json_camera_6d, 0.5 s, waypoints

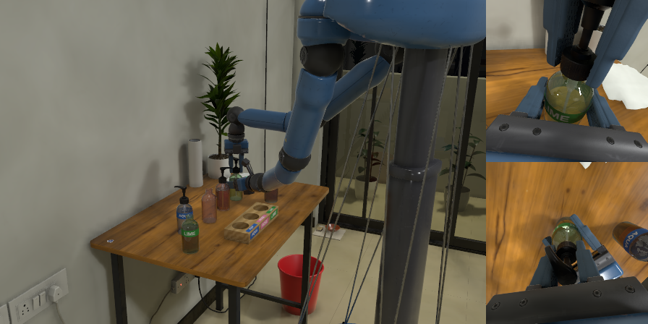R -28 29 1977, -1 95 30, 99 -3 12, 30. L -37 89 2007, -57 5 82, 80 -17 57, 59. Base. Camera 1500, 1 -95 -30
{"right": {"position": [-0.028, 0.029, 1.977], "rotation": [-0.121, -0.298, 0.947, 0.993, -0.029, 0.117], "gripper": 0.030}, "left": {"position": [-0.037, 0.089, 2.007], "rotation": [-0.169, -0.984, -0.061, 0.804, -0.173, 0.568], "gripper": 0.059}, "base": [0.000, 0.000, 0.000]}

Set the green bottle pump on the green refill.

{"right": {"position": [-0.029, 0.024, 1.976], "rotation": [-0.760, -0.200, 0.619, 0.650, -0.223, 0.726], "gripper": 0.000}, "left": {"position": [-0.037, 0.089, 2.008], "rotation": [-0.175, -0.983, -0.063, 0.796, -0.179, 0.578], "gripper": 0.050}, "base": [0.000, 0.000, -0.001]}
